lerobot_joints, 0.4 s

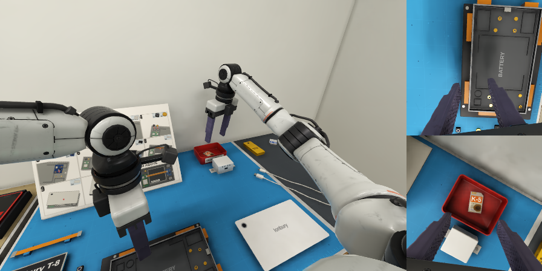R joints 80 50 -44 61 64 -108 -2, 578 -478 122, 21 1 -98, 6 -100 0, 80. L joints 122 -4 -110 87 125 -73 164, 384 -80 77, 0 0 -100, -100 10 0, 47. Torso joints 213. Base. Camera 141 -58 430, 69 -56 -45, -63 -78 0
{"right_j1.pos": 80.3, "right_j2.pos": 50.1, "right_j3.pos": -43.8, "right_j4.pos": 61.4, "right_j5.pos": 63.5, "right_j6.pos": -107.6, "right_j7.pos": -2.1, "right_grip.pos": 62, "left_j1.pos": 122.2, "left_j2.pos": -3.8, "left_j3.pos": -110.3, "left_j4.pos": 87.0, "left_j5.pos": 125.3, "left_j6.pos": -72.6, "left_j7.pos": 163.6, "left_grip.pos": 37, "t1.pos": 213.3, "forward.pos": 0.0, "left.pos": 0.0, "turn_left.pos": 0.0}

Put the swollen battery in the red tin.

{"done": true}
